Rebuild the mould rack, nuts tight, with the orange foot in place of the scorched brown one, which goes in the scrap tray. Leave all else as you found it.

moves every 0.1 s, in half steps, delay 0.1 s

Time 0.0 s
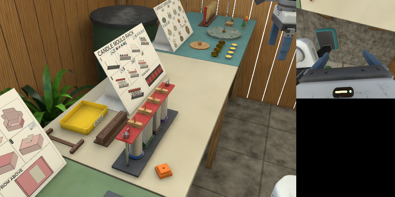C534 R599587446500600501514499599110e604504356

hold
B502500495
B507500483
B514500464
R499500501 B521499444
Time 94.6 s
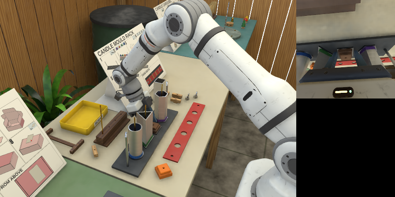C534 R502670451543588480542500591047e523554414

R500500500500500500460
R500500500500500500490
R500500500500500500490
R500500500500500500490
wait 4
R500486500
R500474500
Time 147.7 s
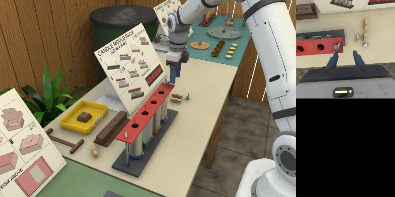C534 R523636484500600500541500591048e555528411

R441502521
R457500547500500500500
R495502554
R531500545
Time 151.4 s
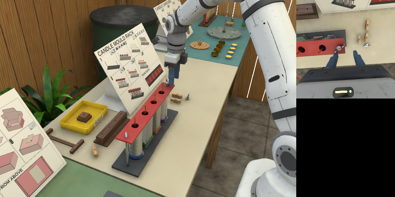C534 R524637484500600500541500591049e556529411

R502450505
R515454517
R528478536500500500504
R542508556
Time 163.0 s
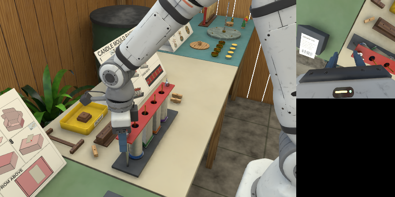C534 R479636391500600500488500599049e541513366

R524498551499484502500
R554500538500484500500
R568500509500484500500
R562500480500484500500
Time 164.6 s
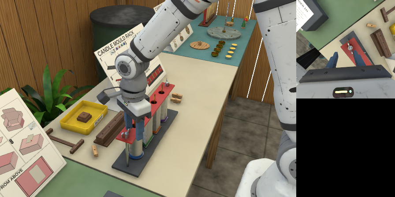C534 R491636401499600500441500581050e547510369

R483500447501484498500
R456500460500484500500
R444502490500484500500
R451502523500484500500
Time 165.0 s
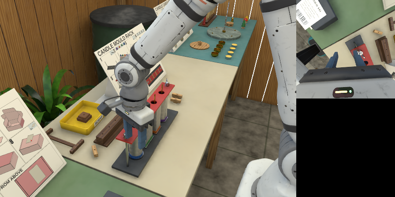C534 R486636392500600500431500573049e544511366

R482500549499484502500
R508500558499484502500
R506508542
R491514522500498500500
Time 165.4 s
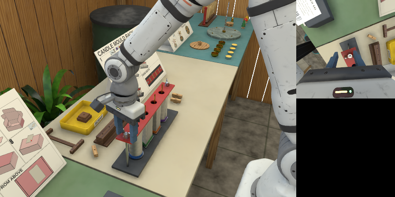C534 R483637401500600500424500565049e541513371

R488512508
hold
hold
hold
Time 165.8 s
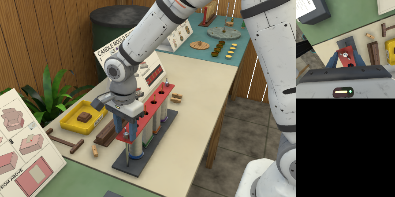C534 R482639403500600500424500565049e540514372

R498500499500500500460
R500498500500500500460
R500498500500500500460
R500500500
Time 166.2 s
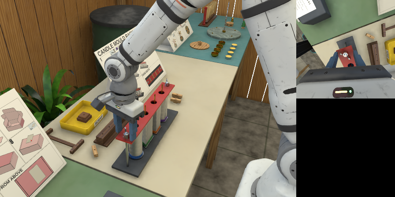C534 R482638403500600500424500565044e540514372

R500500500500500500461
hold
hold
hold
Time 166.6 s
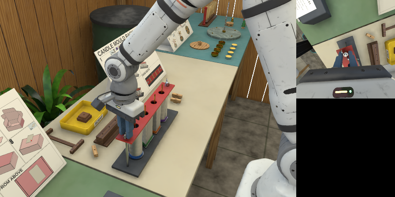C534 R482639403500600500424500564018e540514372

R500500500500506500500
R499500502500536500500
R499500502500570500500
R500500500500586500500
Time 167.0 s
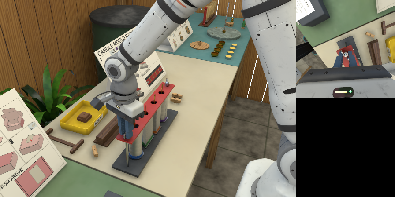C534 R482639403500600500437500577018e540514372

R500500500500588500500
R500500500500588500500
R500500500501588498500
R500500500501588498500
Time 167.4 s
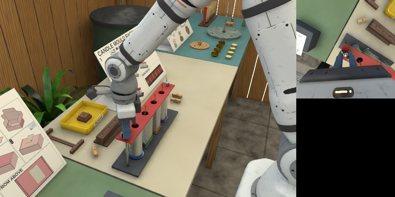C534 R482639403500600500497500600018e540514372

R500500500503590499500
R500500500502590501500
R500500500500586500500
R500500500500556500500
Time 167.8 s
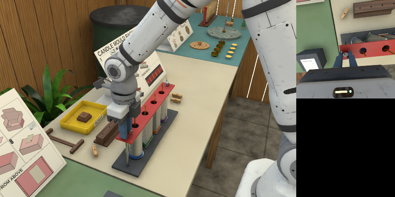C534 R482639403500600500551500586018e540514372

R500500500500524500500
hold
hold
R500500500500508500518
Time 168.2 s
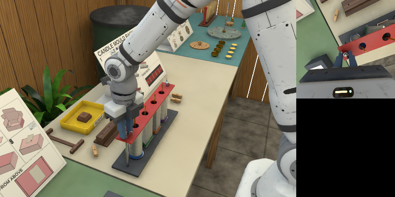C534 R482639403500600500569500573018e540514372

hold
hold
hold
hold
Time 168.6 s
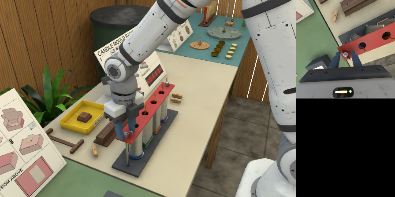C534 R482639403500600500571500571036e540514372

hold
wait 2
R501468503500498500500
R502438510500494500500
R514432530500480500500
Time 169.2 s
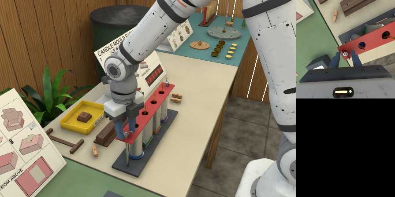C534 R482634403500600500570500571036e543512370

R523444553500464500513
R533468577498450499500
R541488593498440499500
R544502598500436500500
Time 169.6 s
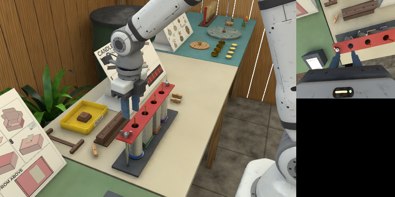C534 R488624416500600500546500589042e549511374

R543508600500434500500
R545510599500434500500
R545512599502434501500
R544512598502434501500
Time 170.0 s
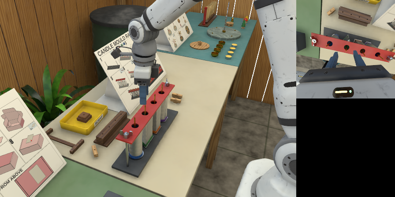C534 R498626438500600499498501600049e550514385

R544512598500434500500
R545512601501434498500
R545512601502434501500
R544510598502434501500
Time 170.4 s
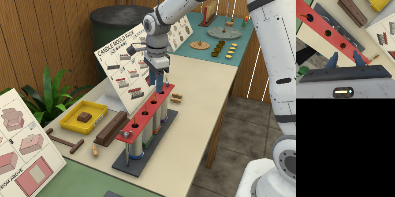C534 R506628457500600499456501590049e551518394

R542510596502436501500
R535508582500446500500
R527506559500458500500
R515504532502476501500
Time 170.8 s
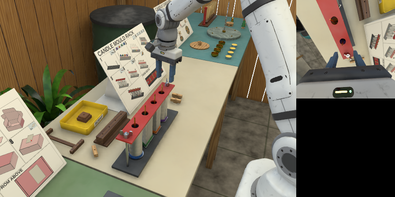C534 R516630479500600499418500558049e553526408

hold
hold
hold
R500514500
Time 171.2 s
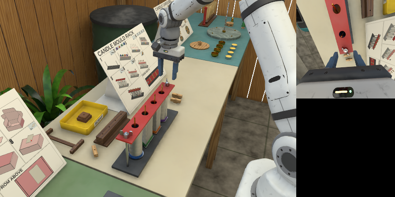C534 R517631481500600500415500552049e553527408

R500530500
R499536502
R499530502
R502520501
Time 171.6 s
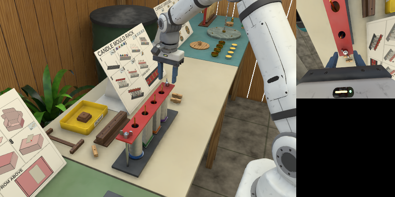C534 R517636481500600500415500552049e552529411

hold
R501502498
R501502498500500500460
R500500500500500500460
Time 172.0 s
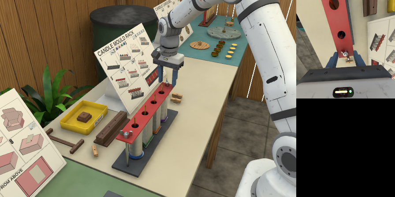C534 R517638481500600500415500552049e552530411

R500500500500500500460
R500500500500500500460
R500500500500500500465
hold
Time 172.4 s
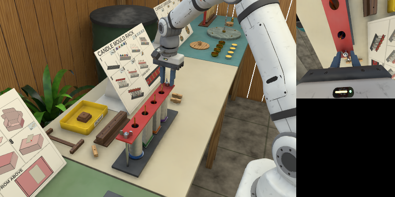C534 R517638481500600500415500552022e552530411

hold
hold
R500500500501508498500
R500500500501540498500
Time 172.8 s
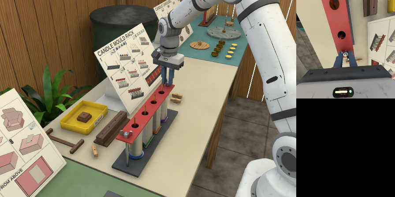C534 R517638481500600500415500552018e552530411

R500500500500574500500
R500500500500590500500
R500500500500592500500
R500500500501592498500
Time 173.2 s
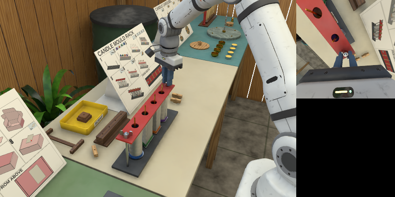C534 R517638481500600500453500588018e552530411

R500500500501594498500
R500500500501594498500
R500500500501588498500
R500500500501556498500
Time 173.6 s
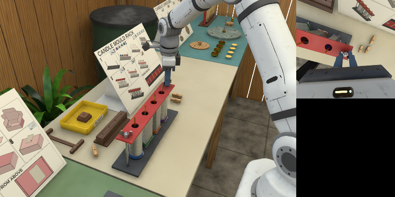C534 R517638481500600500519500598018e552530411

R500500500500522500500
hold
hold
R500500500500526500500
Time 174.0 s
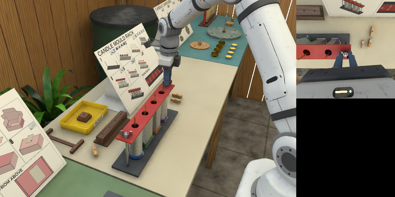C534 R517638481500600500534500594018e552530411

R500500500501546498500
R500500500501536498500
hold
hold
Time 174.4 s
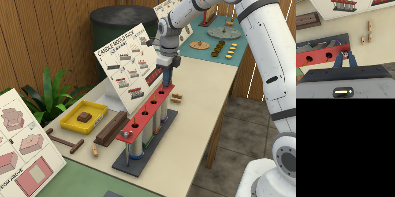C534 R517638481500600500552500585018e552530411

R500500500500504500518
hold
hold
hold
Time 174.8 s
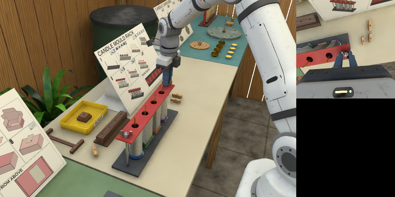C534 R517638481500600500553500585027e552530411

hold
hold
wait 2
R500470500
R502442505
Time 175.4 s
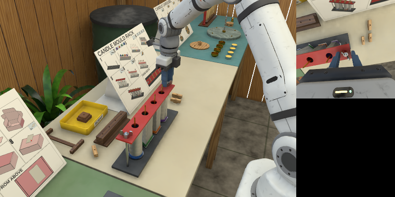C534 R517638481500600500554500584036e553529410

R509438515500498500500
R518458529500494500500
R527490550500490500500
R536520565500488500494
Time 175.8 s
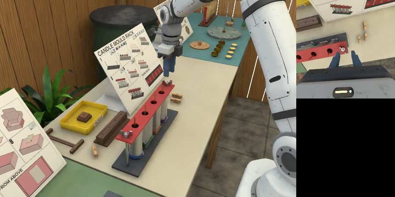C534 R520627486500600500551500586036e555528411

R538552566500488500500
R533574557500490500500
R524588542500492500504
R517596531501494498500
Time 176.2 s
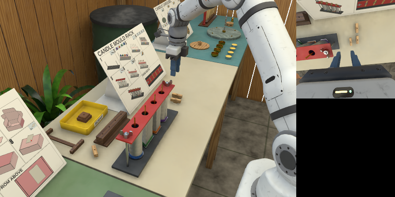C534 R528639499500600499544501590030e556540423

R511600520
R508598512502498501500
R504582506
R502562501
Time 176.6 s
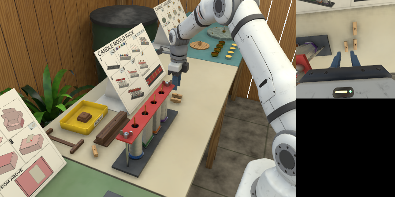C534 R530658503500600500542500591030e555549429

R500532500
hold
hold
hold
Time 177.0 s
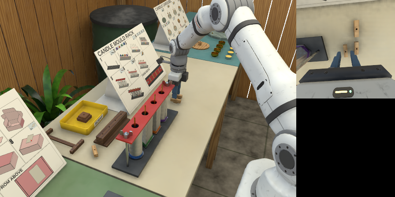C534 R530667503500600500542500591030e555553432

R500514500
R500528500
R501532498
R501526498
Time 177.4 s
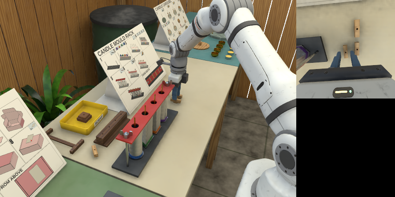C534 R530670503500600500542500591030e554556433

R500516500
R500508500
hold
hold
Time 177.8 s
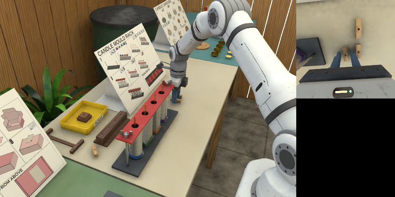C534 R530674503500600500542500591030e554557434

R500500500500498500470
hold
R500500500500500500500
hold
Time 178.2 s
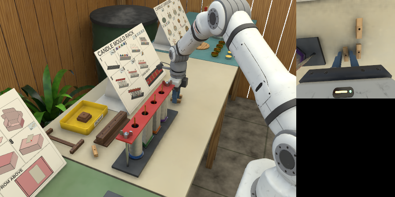C534 R530674503500600500541500591015e554557434

hold
hold
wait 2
R500472500
R500446500
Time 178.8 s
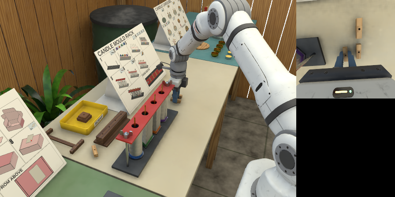C534 R530672503500600500541500591014e554556433

R502438501
R502450501
R499472502
hold
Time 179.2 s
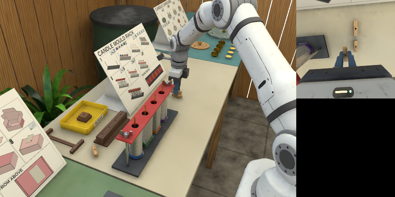C534 R530661503500600500541500591014e555550430

R500500500
hold
R501494498
R499470497
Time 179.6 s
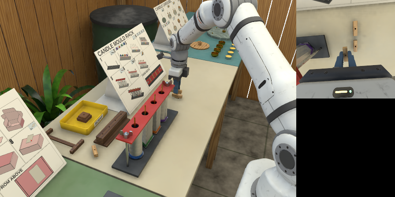C534 R530661503500600500541500591014e555550430

R497444497
R494422489
R490410478
R482410464
